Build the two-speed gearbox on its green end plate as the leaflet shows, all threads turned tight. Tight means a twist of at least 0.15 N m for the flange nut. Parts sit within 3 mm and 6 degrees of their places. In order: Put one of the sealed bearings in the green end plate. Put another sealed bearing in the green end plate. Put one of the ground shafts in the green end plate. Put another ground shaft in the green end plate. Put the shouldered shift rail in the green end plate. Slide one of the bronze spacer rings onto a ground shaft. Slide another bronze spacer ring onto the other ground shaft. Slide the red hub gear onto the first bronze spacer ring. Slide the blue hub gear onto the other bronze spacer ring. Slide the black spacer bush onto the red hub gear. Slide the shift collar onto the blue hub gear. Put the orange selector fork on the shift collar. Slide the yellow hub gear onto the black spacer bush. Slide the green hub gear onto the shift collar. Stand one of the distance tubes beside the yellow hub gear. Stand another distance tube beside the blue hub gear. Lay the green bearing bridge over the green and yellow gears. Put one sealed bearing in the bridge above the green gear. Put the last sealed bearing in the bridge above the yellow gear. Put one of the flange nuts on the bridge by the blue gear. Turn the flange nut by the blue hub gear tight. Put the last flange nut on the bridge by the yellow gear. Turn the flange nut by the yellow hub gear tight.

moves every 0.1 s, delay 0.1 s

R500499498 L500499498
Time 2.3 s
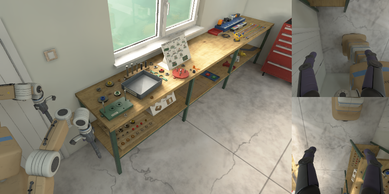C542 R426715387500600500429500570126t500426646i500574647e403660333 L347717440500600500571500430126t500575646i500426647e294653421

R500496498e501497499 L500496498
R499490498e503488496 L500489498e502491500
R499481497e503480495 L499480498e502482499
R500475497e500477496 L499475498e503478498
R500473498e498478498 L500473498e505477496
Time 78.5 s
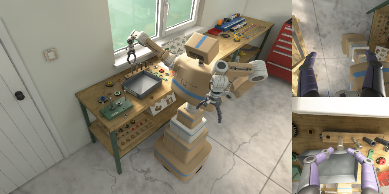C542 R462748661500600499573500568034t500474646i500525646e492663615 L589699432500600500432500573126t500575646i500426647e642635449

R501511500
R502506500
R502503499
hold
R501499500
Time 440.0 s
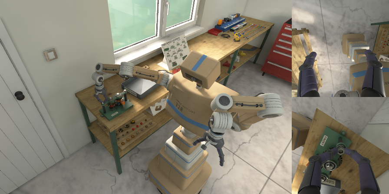C542 R412752516499600500409499541012t500487645i500515646e467669506 L572699368500600500432500573126t500575646i500426647e626635384

R502497501499551500500
R503497501499551500500
R503497501500551500500
R503497501500552500500e503491509
R503497501499552500500
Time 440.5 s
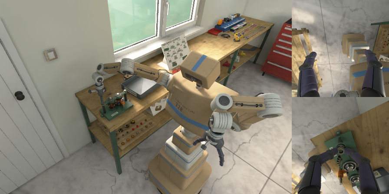C542 R412752516499600500482500598012t500487645i500515646e469664508 L572699368500600500432500573126t500575646i500426647e626635384

R503497501499551500500
R504497500500551500500e500498504
R504497500500552500500e499500501
R504497500499552500500e498502500
R504497500499552500500e498503500
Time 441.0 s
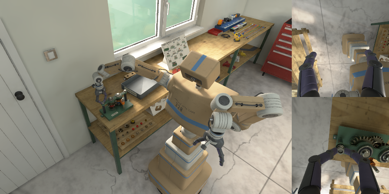C542 R412752516500600500571500571012t500486645i500515646e471661511 L572699368500600500432500573126t500575646i500426647e626635384

R503497499500552500500e498503500
R503497499500552500500
R503497499499551500500e499502501
R503497499499551501500
R503498499500552501500e499502499
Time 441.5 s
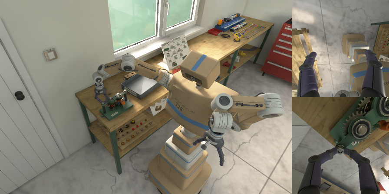C542 R412752516500600500598500481012t500485645i500514646e470661512 L572699368500600500432500573126t500575646i500426647e626635384

R503498499500550500500e498504498
R502498499500550500500e498504499
R502498499500551500500e499502500
R502498499500551501500e499501500
R502498499500552501500e499502499
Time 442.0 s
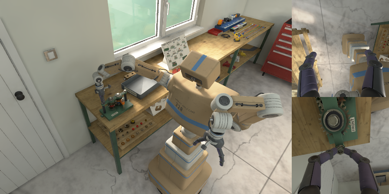C542 R412753516500600500540500408012t500485645i500514646e470661512 L572699368500600500432500573126t500575646i500426647e626635384

R502498500500550500500e499503499
R502498500500544500500
R502498500500534500500
R502497500500519500500
R502497500500506500500
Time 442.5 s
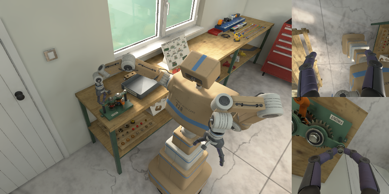C542 R412753516500600500456500410012t500486645i500514646e471660513 L572699368500600500432500573126t500575646i500426647e626635384

hold
hold
Rt500516493i500476488
Rt500499500i500499500
Rt500498500i500502500
Rt500496500i500504500
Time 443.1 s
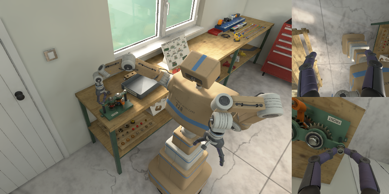C542 R412752516500600499452499412015t500484645i500516646e471660513 L572699368500600500432500573126t500575646i500426647e626635384

R502498500t500497500
hold
Rt500498500i500503500
Rt500498500
R502498500500492500500t500498501
R502498500500479500500t500498501
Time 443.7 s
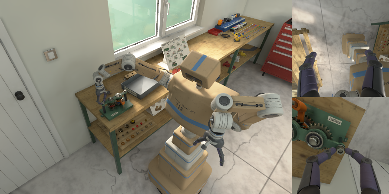C542 R412752516500600500452500412024t500480645i500520646e471660513 L572699368500600500432500573126t500575646i500426647e625635384

R501498500501465501500i500501501
R501499500500455501500i500501500
R502498500500450500500
R502498500500449500500
R502498500500447500500
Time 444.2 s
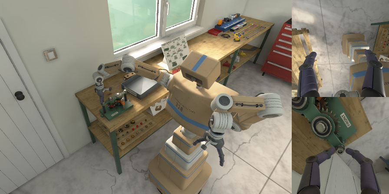C542 R412752516499600500517500401027t500478646i500522646e470662510 L572699368500600500432500573126t500575646i500426647e625635384

R502499500501448500500
R502499500501448500500
R501498500500447500500
R501498500500448500500
R502498500500447500500
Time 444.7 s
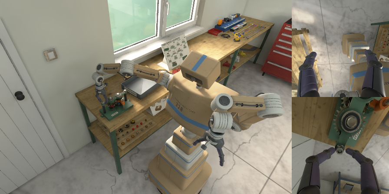C542 R412752516500600500592500460027t500478646i500522646e468667507 L572699368500600500432500573126t500575646i500426647e625635384

R502498500500447500500
R502498500500448500500e497507500
R502499500500449500500e499502501
R502498500500447500500e499501502
R502498500500448500500e500501500
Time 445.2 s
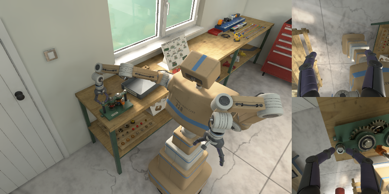C542 R412753516500600500583500556027t500478646i500522646e466671506 L572699368500600500432500573126t500575646i500426647e626635384

R502498500500448500500e500501500
R502498500500447500500e500501500
R502498501500448500500e500502500
R502498500500448500500e500502500
R502498500500448500500e499502501
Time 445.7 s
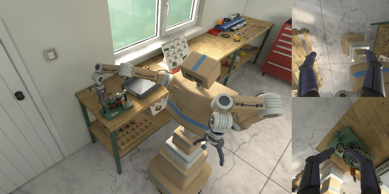C542 R412752516500600500509500600027t500478646i500522646e466671506 L572699368500600500432500573126t500575646i500426647e626635384

R502498500500448500500e500501500
R502499500500447500500e500501500
R502499500500447500500e500501500
R502498500500448500500e499502501
R502498500500452500500e500500501
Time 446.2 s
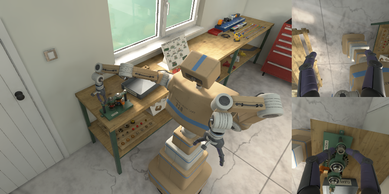C542 R412753516500600500416500555027t500478646i500522646e466671506 L572699368500600500432500573126t500575646i500426647e626635384

R502498501500460500500
R502498500500471500500
R502499500500487500500
hold
hold
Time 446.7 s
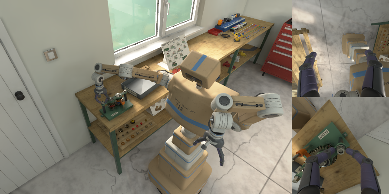C542 R412752516500600500400500495027t500478646i500522646e466672506 L572699368500600500432500573126t500575646i500426647e625635384

Rt500505500i500496500
hold
Rt500505500i500496500
Rt500505500i500496500
Ri500496500
Rt500503499i500496499
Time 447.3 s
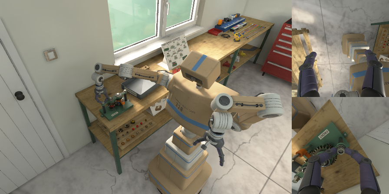C542 R412753516500600500400500495017t500484646i500518647e466672506 L572699368500600500432500573126t500575646i500426647e626635384

R502498500t500514493i500478490
Rt500526486i500463478
R502498500500502501500t500530482i500457471
R502497500500514501500t500530481i500457470
R502497500500528500500t500531481i500456470
R502498500500541500500e503490505
R502498500500549500500
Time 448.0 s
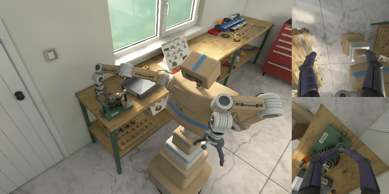C542 R412753516500600500403500525012t500487645i500515646e467671506 L572699368500600500432500573126t500575646i500426647e626635384

R502498501500551500500
R502498501499551500500
R502498501499553500500
R503498501500552500500
R503498501500553500500
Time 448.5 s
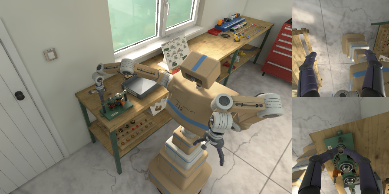C542 R412753516499600500466500594012t500487645i500515646e469665508 L572699368500600500432500573126t500575646i500426647e626635384

R503498501499552500500
R503498501499553500500
R504498501499553500500
R504498500500552500500e500499503
R504498500500552500500e499502500
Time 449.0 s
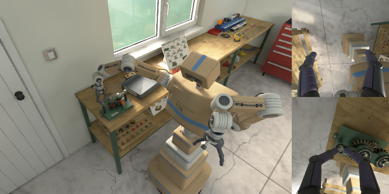C542 R412753516499600500560500580012t500486645i500515646e470661511 L572699368500600500432500573126t500575646i500426647e626635384

R504498500499552500500e498503500
R504498500499552500500e498502501
R504498499499553500500e499501501
R504498499500553500500e499502500
R503498499500553500500e499503499
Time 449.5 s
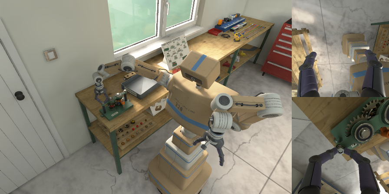C542 R412753516500600500600500494012t500486645i500515645e470661511 L572699368500600500432500573126t500575646i500426647e626635384

R503498499500552500500e499502500
R503498499499552501500e499502500
R503498499499551501500e499502499
R503498499500552500500e498503499
R502498499500553500500
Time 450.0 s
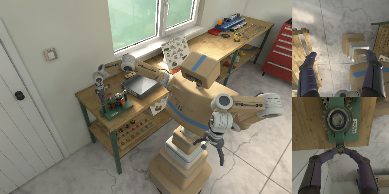C542 R412753516500600500550500413012t500486645i500515645e470661512 L572699368500600500432500573126t500575646i500426647e626635384

R502498499500551500500e499502500
R502498499500551500500e499503498
R502498499500545500500e499503498
R502498499500536500500
R502498499500519500500
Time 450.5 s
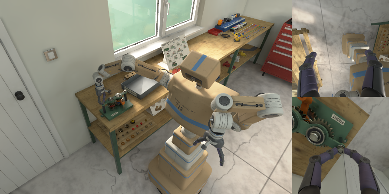C542 R412753516500600500462500407012t500486645i500515645e470661512 L572699368500600500432500573126t500575646i500426647e626635384

R502498499500506500500
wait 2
Rt500517492i500475488
Rt500501500i500499500
Rt500498500i500502500
Rt500496500i500504500
Rt500496499i500504499
